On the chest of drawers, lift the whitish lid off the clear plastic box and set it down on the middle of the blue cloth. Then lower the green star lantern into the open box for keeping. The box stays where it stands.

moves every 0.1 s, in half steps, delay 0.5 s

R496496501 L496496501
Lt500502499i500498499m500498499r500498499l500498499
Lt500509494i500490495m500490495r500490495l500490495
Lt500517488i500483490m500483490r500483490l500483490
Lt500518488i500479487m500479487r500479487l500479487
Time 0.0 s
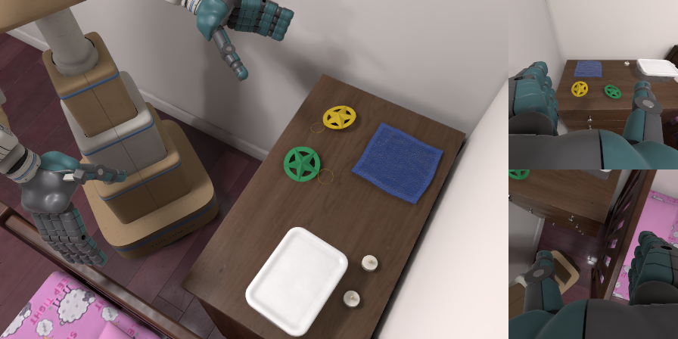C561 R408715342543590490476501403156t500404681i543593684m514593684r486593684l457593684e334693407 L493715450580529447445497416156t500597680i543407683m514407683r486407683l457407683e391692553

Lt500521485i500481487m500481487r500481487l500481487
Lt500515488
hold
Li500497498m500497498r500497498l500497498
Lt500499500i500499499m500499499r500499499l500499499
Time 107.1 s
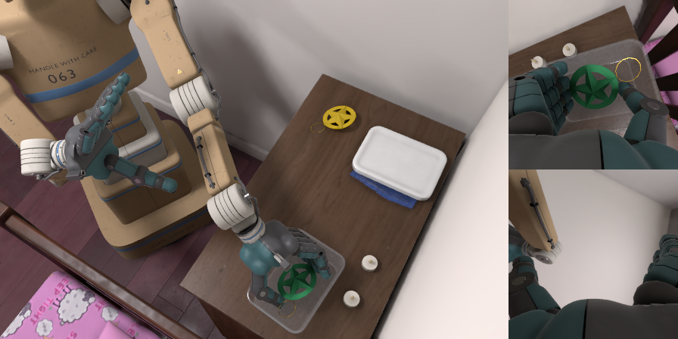C561 R438686366596472494475408528156t500376661i543621666m514621666r486621666l457621666e347773407 L509763318549580466427517434092t500561681i543443684m514443684r486443684l457443684e450724420

L496500507
hold
Ll500501500
hold
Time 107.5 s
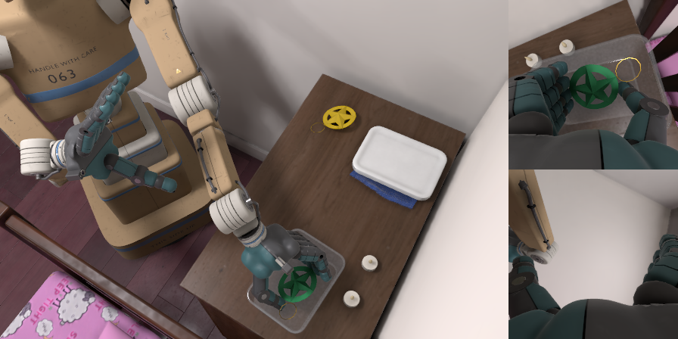C561 R438686366596472494475408528156t500376661i543621666m514621666r486621666l457621666e347773407 L510766318549581467427516433092t500561681i543443684m514443684r486443684l457443684e450722419

hold
hold
Lt500501500i500498500m500498500r500498500l500498500
Lt500503500i500496500m500496500r500496500l500496500
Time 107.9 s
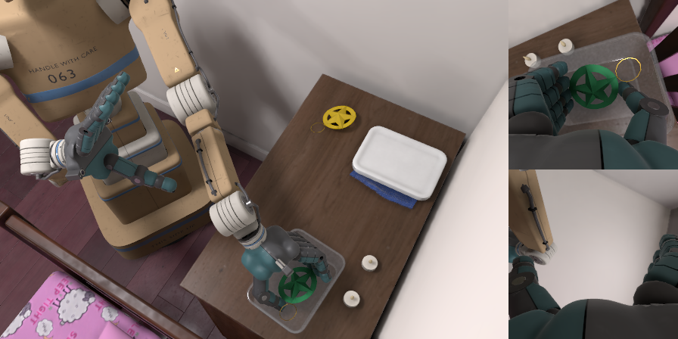C561 R438686366596472494475408528156t500376661i543621666m514621666r486621666l457621666e348773407 L510767318549581468427517433092t500561681i543443684m514443684r486443684l457443684e449721418

Li500495500m500495500r500495500l500495500
Lt500503500i500497500m500497500r500497500
Lt500503500
Lt500504500
Lt500504499
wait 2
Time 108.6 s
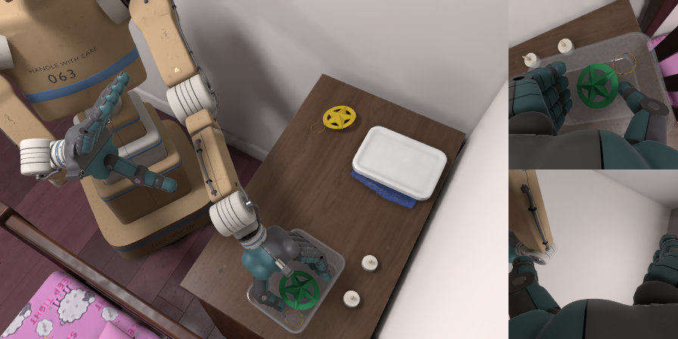C561 R438686366596472494475408528156t500376661i543621666m514621666r486621666l457621666e347773407 L510767318549581468427517433097t500562681i543440684m514440684r486440684l457440684e449721418

L494490510
L493482510
L494470510498500499500t500499500
L494458510
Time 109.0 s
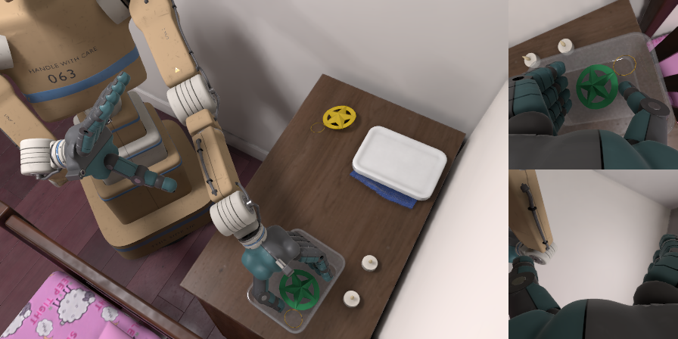C561 R438686366596472494475408528156t500376661i543621666m514621666r486621666l457621666e347773407 L510767318549581467427517433100t500565681i543439684m514439684r486439684l457439684e449721418

L493446512497502497500
L493432512495502497500
L492422517495504495500
L493410521494506493500
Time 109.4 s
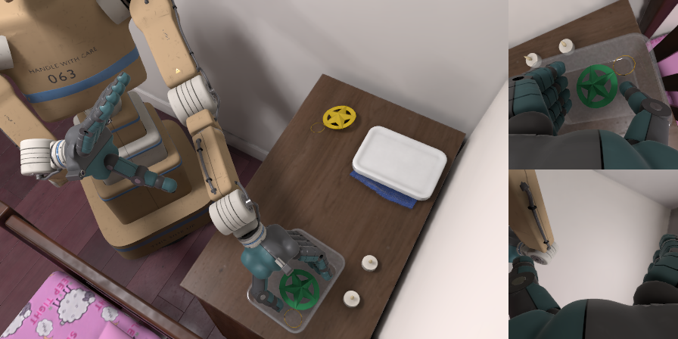C561 R438686366596472494475408528156t500376661i543621666m514621666r486621666l457621666e347773407 L509765318549581467427517433101t500566680i543439684m514439684r486439684l457439684e450723419

L495406535492510494500
L498406546490514494500
L505414561490520494500
L508426573490524494500
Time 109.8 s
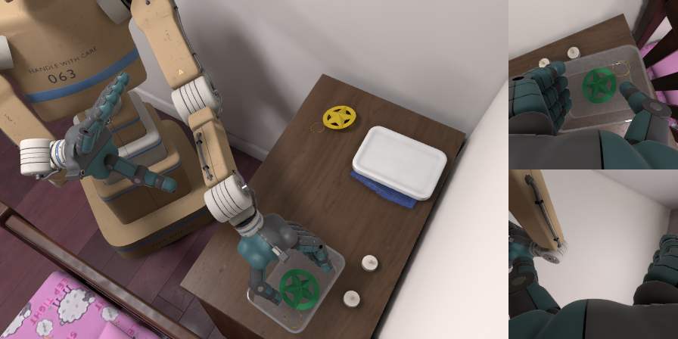C561 R438686366596472494475408528156t500376661i543621666m514621666r486621666l457621666e347773407 L509751320550578463426516434101t500566680i543439684m514439684r486439684l457439684e452725421

L511442584491524496500
L513458590491526498500
L510472589494526502500
L508482581497522503500
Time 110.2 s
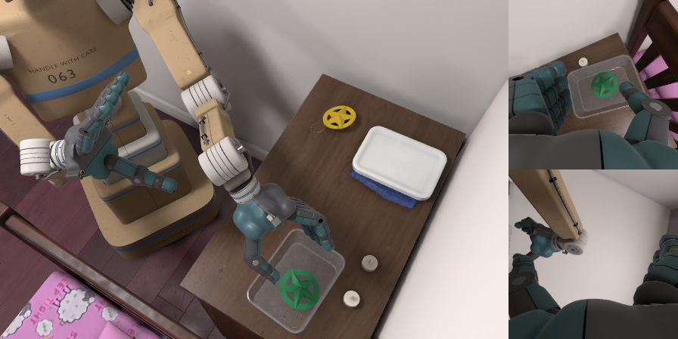C561 R438686366596472495474408528156t500376661i543621666m514621666r486621666l457621666e347773407 L508735327550574454422515440101t500566680i543439684m514439684r486439684l457439684e456730425

L504488565499518502500
L501492549501514502500
L499494534501510502500
L498496521501506502500
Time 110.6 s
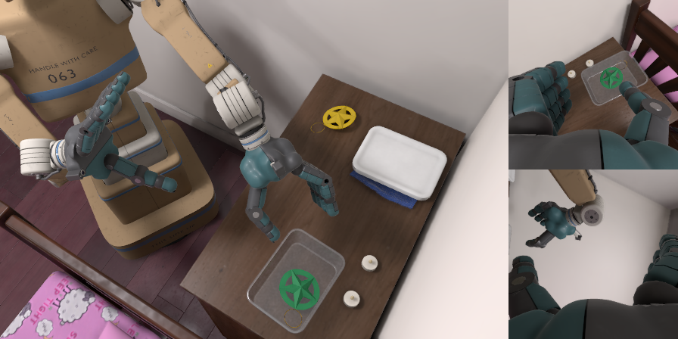C561 R438686366596472495475408528156t500376661i543621666m514621666r486621666l457621666e347773406 L511724345542568440412514454101t500566680i543439684m514439684r486439684l457439684e470738439

R496498501 L497498511
hold
L498496501
hold
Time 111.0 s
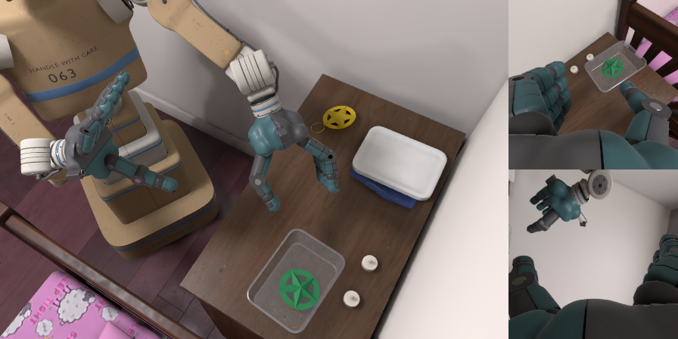C561 R438686367596472495475408528156t500376661i543621666m514621666r486621666l457621666e347773406 L512722358534568435407512465101t500566680i543439684m514439684r486439684l457439684e482739455

hold
L497496503
hold
hold
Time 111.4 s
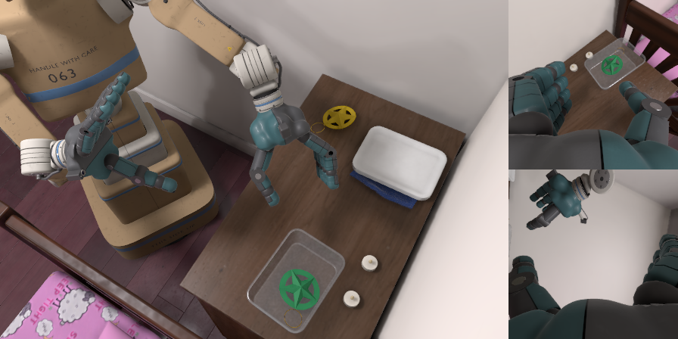C561 R438686366596472494475408528156t500376661i543621666m514621666r486621666l457621666e347774406 L512723359532568434406512467101t500566680i543439684m514439684r486439684l457439684e485739459

hold
hold
hold
hold
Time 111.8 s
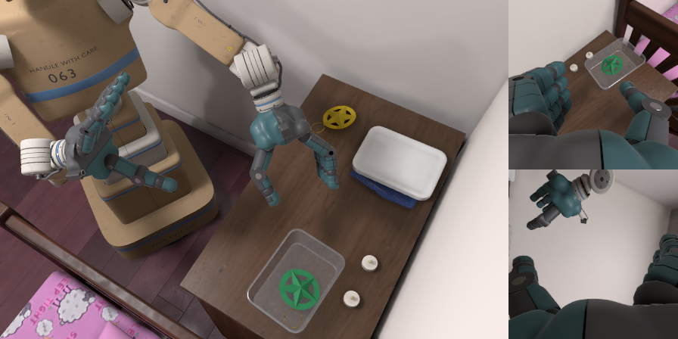C561 R438686366596472494475408528156t500376661i543621666m514621666r486621666l457621666e347774406 L512722360532568434406512467101t500566680i543439684m514439684r486439684l457439684e485738459

hold
hold
hold
hold
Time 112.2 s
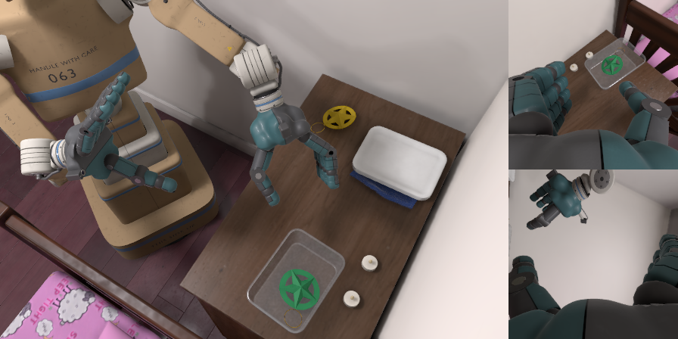C561 R438686366596472494475408528156t500376661i543621666m514621666r486621666l457621666e347774406 L512722360532568434406512467101t500566680i543439684m514439684r486439684l457439684e485738459

done
